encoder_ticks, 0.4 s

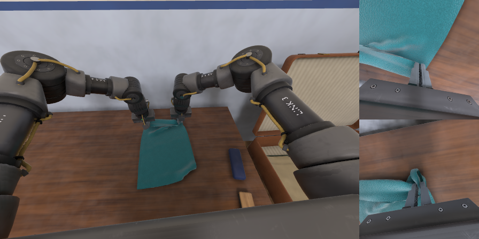R joints 98 2 -121 81 -57 1 -12, 601 -57 154, 21 2 -98, 3 -100 -1, 9. L joints 100 13 -124 90 -56 -2 -11, 592 137 153, 20 0 -98, -3 100 -1, 4. Torso joints 676. Base. Head -6 49. Camera 128 -8 710, 66 -7 -75, -10 -100 0
3164,2076,666,2965,1399,2062,1909,9,3182,2196,642,3073,1414,2026,1923,4,676,0,0,2048,1983,2603

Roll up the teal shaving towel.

3164,2097,660,2982,1400,2054,1902,27,3183,2216,636,3090,1415,2010,1921,27,676,0,0,2048,1983,2603
